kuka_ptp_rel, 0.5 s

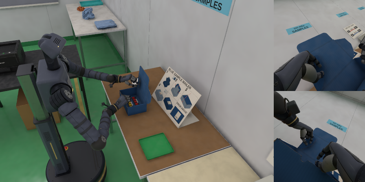R joints 33 36 -78 110 -68 -53 106, 527 -16 101, 82 34 -46, 42 17 89, 0, tips 15 38 124, 16 57 126, 6 43 74, -10 40 66, -22 39 59. L joints 29 39 -47 105 -35 -16 81, 618 89 150, 72 -41 -56, -48 28 -83, 5, tips 15 -33 124, 16 -61 125, 6 -44 74, -10 -40 66, -22 -39 60. Torso joints 682. Base. Camera 202 -1211 1131, 24 76 -61, 95 -31 0

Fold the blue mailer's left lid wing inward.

R: GRIP(11.1)
R: SET_thumb({thumb_x -0.5, thumb_y -0.1, thumb_z 1.0})
L: PTP_REL {A1 1.91, A2 -2.04, A3 -0.15, A4 -3.92, A5 0.32, A6 1.75, A7 -0.37}
L: GRIP(5.6)
